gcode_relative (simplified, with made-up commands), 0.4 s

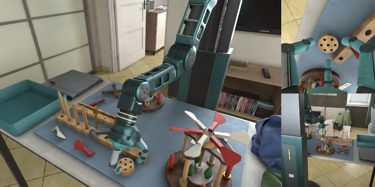R 562 -71 61, 0 -1 -100, -100 -5 0, 74, tips 0 -45 152, 39 23 153, -39 23 153. Base. Camera 892 179 566, -74 -43 -52, -51 86 1

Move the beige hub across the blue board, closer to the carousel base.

G91 G1 X0.9 Y-0.9 Z-25.4 A0.4 B-0.2 C-0.5 S57.2
M100 (thumb) 0.0 6.1 0.0
M100 (index) -5.7 -3.1 0.1
M100 (middle) 5.1 -3.8 0.1
